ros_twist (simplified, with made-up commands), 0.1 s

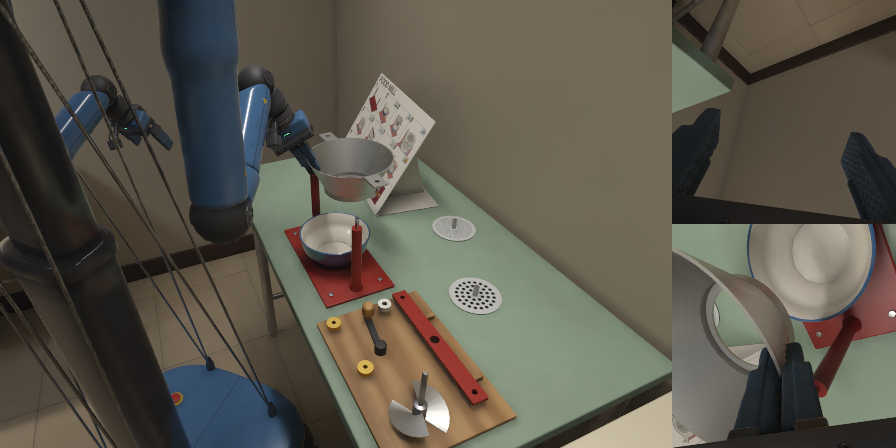R 345 -247 229, 22 -43 -88, -39 79 -48, 7. L 396 270 186, 56 4 -83, -6 100 0, 94. Base. Camera -483 -642 721, 75 31 -58, 37 -93 -2

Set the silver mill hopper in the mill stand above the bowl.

right_twist: {linear: {x: -0.208, y: 0.055, z: -0.077}, angular: {x: -0.03, y: -0.02, z: -0.15}}
right_gripper: {position: 0.000}
left_twist: {linear: {x: 0.000, y: 0.000, z: 0.000}, angular: {x: 0.00, y: 0.00, z: 0.00}}
left_gripper: {position: 0.094}
cmd_vel: {linear: {x: 0.000, y: 0.000}, angular: {z: 0.00}}
